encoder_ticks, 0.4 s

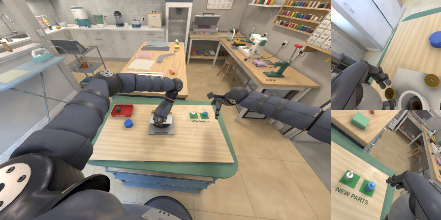R joints 91 24 -104 79 -117 51 -126, 670 -73 167, 0 0 -100, 97 24 0, 96, tips 15 -12 123, 21 106 124, 4 106 125, -13 107 122, -28 104 102. L joints 89 28 -107 74 110 -106 -154, 498 211 138, 0 0 -100, 94 -34 0, 28, tips 15 -25 124, 23 -68 125, 6 -68 125, -10 -41 65, -22 -39 58. Torso joints 794. Base. Head 22 46. Camera 125 30 647, 65 26 -72, 38 -93 0
3080,2326,863,2945,719,2625,611,96,15,-12,123,21,106,124,4,106,125,-13,107,122,-28,104,102,3058,2364,833,2892,3299,839,294,28,15,-25,124,23,-68,125,6,-68,125,-10,-41,65,-22,-39,58,794,0,0,2048,2299,2569

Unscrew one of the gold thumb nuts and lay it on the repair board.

3079,2326,863,2944,718,2624,611,96,15,-12,123,21,106,124,4,106,125,-13,107,122,-28,104,102,3063,2347,810,2915,3244,836,200,28,15,-25,124,23,-68,125,6,-68,125,-10,-40,66,-21,-39,60,796,0,0,2048,2299,2569
